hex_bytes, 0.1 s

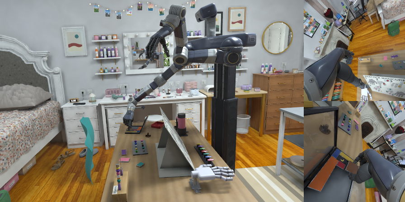R -208 564 1580, -11 99 -9, -16 -11 -98, 21, tips 15 22 124, 15 72 125, 7 45 63, -10 43 56, -22 42 51. L 33 -7 1040, 0 100 0, 87 0 50, 96, tips 15 12 123, 21 -106 124, 4 -106 125, -13 -107 122, -28 -104 102. Base. Camera 595, -1 21 98, 100 5 0

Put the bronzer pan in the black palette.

81680580A800800800EF1800800800800800800800800800800800800800800800800800800800800800000800800800800800800800800800800800800800800800800800800
